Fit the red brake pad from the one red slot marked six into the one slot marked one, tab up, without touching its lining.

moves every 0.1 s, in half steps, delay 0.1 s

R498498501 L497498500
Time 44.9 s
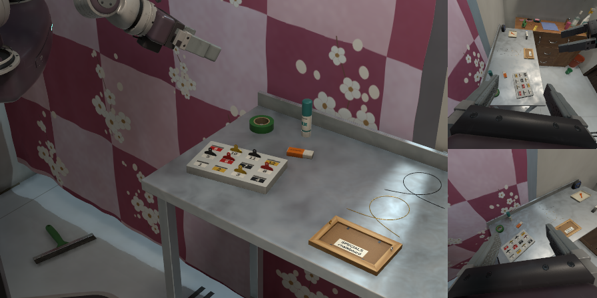C532 R487631559574555539548498412094e411539544 L472627621559556442428505431094e399537649

R499512508505502507500
R499532520511502519500
R501552536516506533500
R503572547519512545500
R502584552517518552500
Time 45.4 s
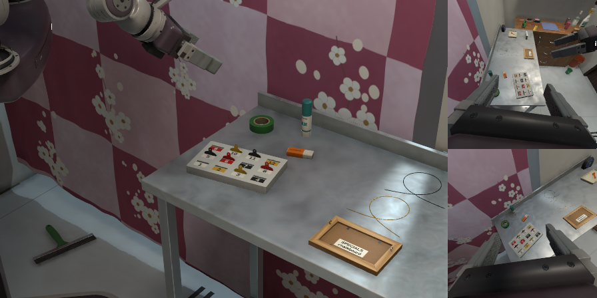C532 R488645567558569543539523411094e421543546 L472627621559556443428505431094e399537649

R502588552509524555481
R503590549499530552500
R503592547488534545477
R507590541480538534500
R510588539472542522482
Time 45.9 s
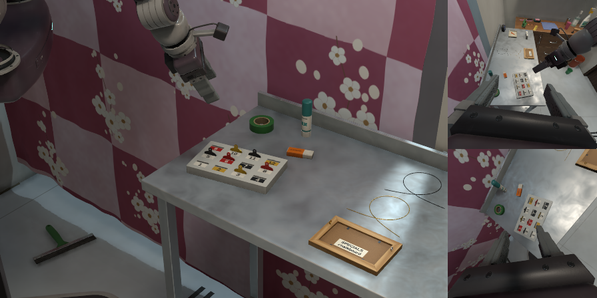C532 R490672580535591521498523403042e439555560 L472627621559557443428505431094e399537649

R507574531472536509500
R503550522478526500500
R501534512484520494500
R503530508484518491500 L496498498
R506532508484516491500e489550530
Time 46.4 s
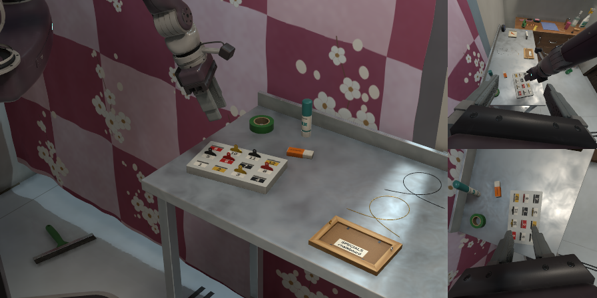C532 R492685585537593495475505403038e434573572 L471627621559556442428505431094e399537649

R512544511483520485482e490568534 Le500500500
R520562515479528473500
R517566515479528466500
R513554508486520469500
R510542500493512476500
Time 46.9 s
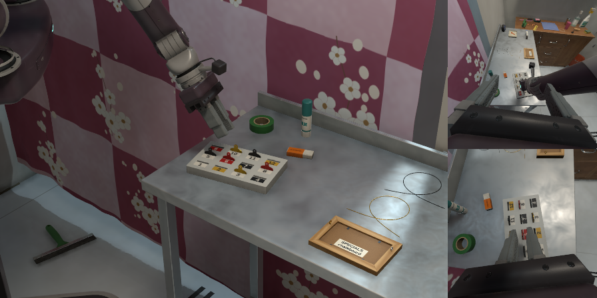C532 R497702588553580471454498411020e431598582 L472627622559556442428505431094e399537649

R506526498497506485500
R502512496499502491500
R500504497
hold
hold
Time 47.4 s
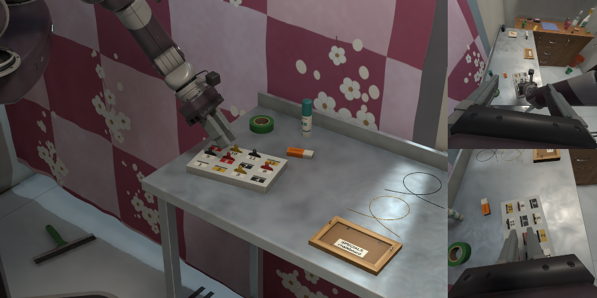C532 R497705588557576470453500412020e430605583 L472627622559556442428505431094e399537649

hold
hold
hold
R498496497
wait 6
R502510499
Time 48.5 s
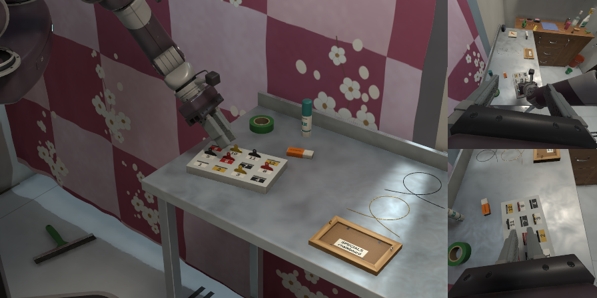C532 R497704588557576470453500412020e430604583 L472627622559556442428505431094e399537649

R503520498
R502524496
R503522498
R500514497
R500508497
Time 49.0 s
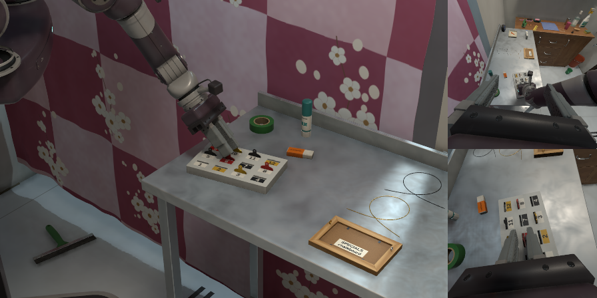C532 R499710587557576470453500412020e432610583 L472627622559556442428505431094e399537649

hold
hold
R497498500498500501480
hold
hold
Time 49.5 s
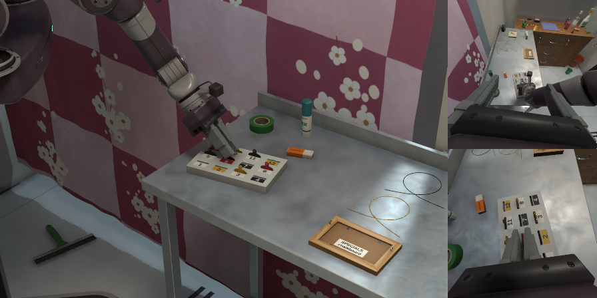C532 R499711587556577469453499412001e432610583 L472627622559556442428505431094e399537649

hold
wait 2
R499492498
R499486498
R499476498
R497470500
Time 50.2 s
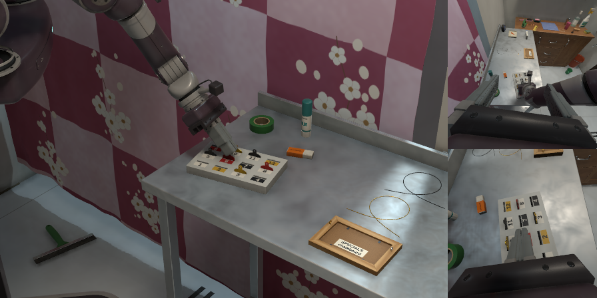C532 R499709587556577469453499412001e432608583 L472627622559556442428505431094e399537649

R497464500
R496462498
R482468495
R464476494500500500500
R447488491
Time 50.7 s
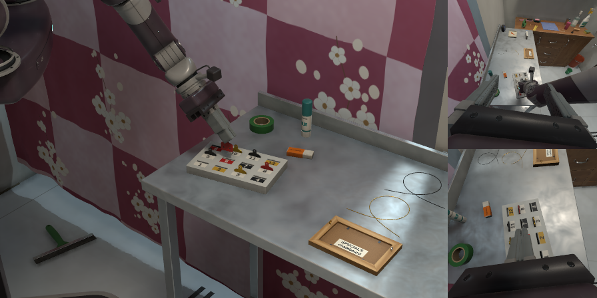C532 R496700587557577469453499412001e428599582 L472627622559556442428505431094e399537649

R440502488499500498500e473484499
R449516489e486496505
R467524494e497508507
R482522495e502512506
R494514499e502510503
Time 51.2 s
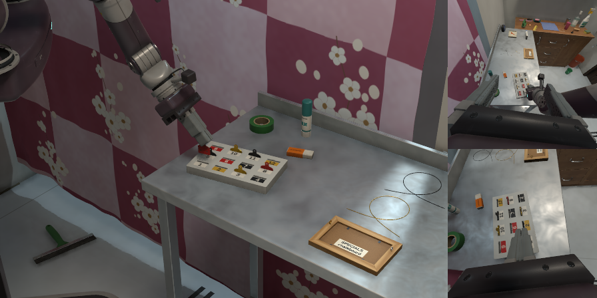C532 R484703585557576469453499412001e424599583 L472627622559556442428505431094e400537650

R497506500e503506500
hold
hold
hold
hold
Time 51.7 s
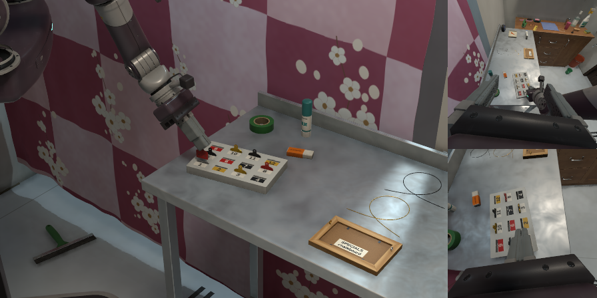C532 R484704585557576469453499412001e424600583 L472627622559556442428505431094e399537649

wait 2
R497500500
R497504500
R499508498
R499508498
R499508498
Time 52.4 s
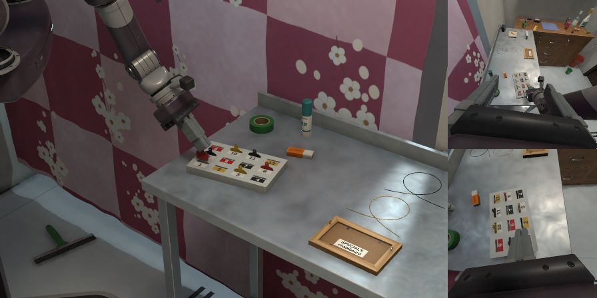C532 R484706585557576469453499412001e425601583 L472627622559556442428505431094e399537649

R497508500
R496508498
R497506500
R499508498
R499508498
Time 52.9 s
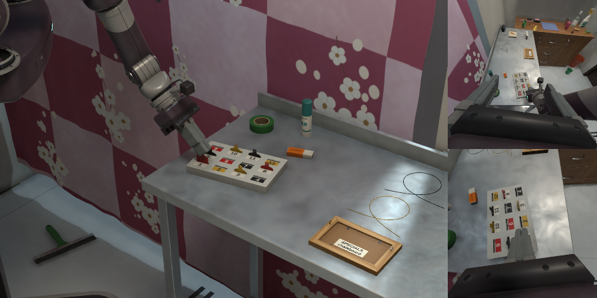C532 R484709585557576469453499412001e425604584 L472627621559556442428505431094e399537649

R499508498
R497508500
R497508500
R497506500
hold
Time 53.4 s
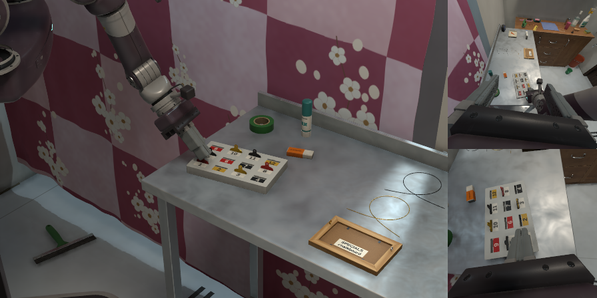C532 R484711585557576469453499412001e425606584 L472627621559556442428505431094e399537649

hold
R499500498500500500519
hold
R499498498
hold
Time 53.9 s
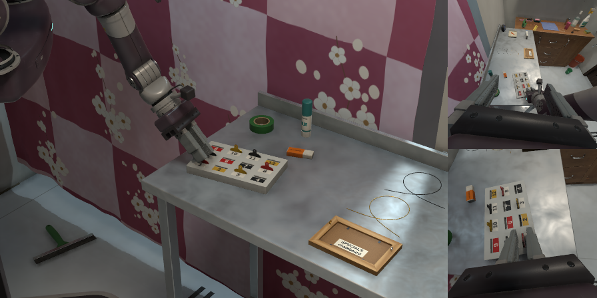C532 R484711585557576469453499412019e426606584 L472627622559556442428505431094e399537649

hold
hold
hold
hold
R496484501502500499520
R491468504
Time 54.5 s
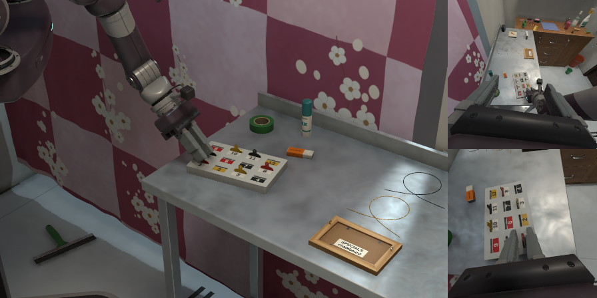C532 R484711585557576469453499412019e425604584 L472627622559556442428505431094e399537649

R481452508
R474438511e488436511 Le500502500
R465424517498500501500
R460420520
R464434515
